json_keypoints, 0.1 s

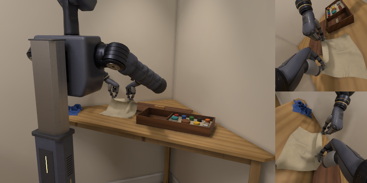R 593 -56 100, 0 0 -100, 25 97 0, 0, tips 15 40 123, 17 55 124, 7 45 63, -10 43 56, -22 42 51. L 598 83 99, -1 0 -100, -36 93 0, 0, tips 15 -40 123, 17 -54 124, 6 -45 63, -10 -43 56, -22 -42 51. Base. Camera -895 -743 550, 89 38 -24, 40 -92 1
{"right": {"points": [592.7, -55.8, 220.4, 590.1, -65.3, 100.3, 595.1, -45.9, 100.4], "thumb": [14.6, 40.2, 122.7], "index": [16.5, 54.8, 124.4], "middle": [6.7, 45.1, 62.9], "ring": [-10.4, 43.1, 55.7], "little": [-22.0, 42.0, 50.7]}, "left": {"points": [598.6, 83.3, 219.4, 594.4, 92.8, 99.5, 601.6, 74.1, 99.4], "thumb": [15.2, -40.5, 122.9], "index": [16.6, -54.0, 123.9], "middle": [6.5, -44.8, 62.9], "ring": [-10.1, -43.1, 55.9], "little": [-21.8, -41.9, 51.1]}, "base": [0.0, 0.0, 0.000]}

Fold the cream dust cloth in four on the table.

{"right": {"points": [602.0, -55.9, 223.3, 599.6, -65.4, 103.2, 604.5, -46.0, 103.3], "thumb": [17.3, 56.9, 115.9], "index": [19.4, 38.6, 116.9], "middle": [6.7, 45.1, 62.8], "ring": [-10.6, 43.4, 55.6], "little": [-21.6, 41.9, 50.6]}, "left": {"points": [607.9, 82.9, 222.5, 603.8, 92.5, 102.5, 611.1, 73.7, 102.5], "thumb": [17.2, -57.3, 115.8], "index": [19.1, -38.1, 116.9], "middle": [6.5, -44.9, 63.0], "ring": [-10.3, -43.4, 55.7], "little": [-21.2, -41.1, 51.6]}}
